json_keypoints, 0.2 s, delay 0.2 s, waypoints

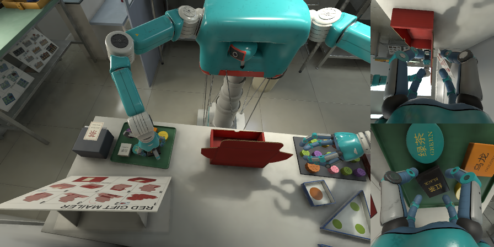R 528 -378 28, -1 -1 -100, -61 79 0, 69, tips 0 -42 123, 39 0 123, 0 40 124, -40 0 123. L 558 164 187, 1 -75 -67, 65 51 -57, 46, tips 0 29 123, 29 0 123, 0 -30 123, -29 0 123. Base. Camera 815 -180 732, -52 -9 -85, -11 99 -4
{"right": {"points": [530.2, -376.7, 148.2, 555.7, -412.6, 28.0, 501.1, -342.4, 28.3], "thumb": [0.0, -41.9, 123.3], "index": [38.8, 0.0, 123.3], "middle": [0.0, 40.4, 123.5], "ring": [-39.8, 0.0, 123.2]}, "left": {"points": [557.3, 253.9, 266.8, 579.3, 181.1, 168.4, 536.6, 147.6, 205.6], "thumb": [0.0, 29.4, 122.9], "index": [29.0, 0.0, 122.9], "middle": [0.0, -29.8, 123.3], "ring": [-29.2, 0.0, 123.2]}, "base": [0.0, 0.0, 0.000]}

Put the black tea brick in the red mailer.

{"right": {"points": [531.1, -376.7, 140.2, 547.6, -400.8, 20.2, 511.5, -354.3, 20.3], "thumb": [0.0, -30.9, 123.3], "index": [25.2, 0.0, 122.9], "middle": [0.0, 25.6, 123.2], "ring": [-25.9, 0.0, 122.8]}, "left": {"points": [556.0, 252.6, 267.5, 578.4, 180.8, 168.4, 535.8, 146.9, 205.1], "thumb": [0.0, 29.3, 122.8], "index": [29.2, 0.0, 122.9], "middle": [0.0, -29.7, 123.4], "ring": [-29.6, 0.0, 123.2]}, "base": [0.1, 0.0, 0.000]}
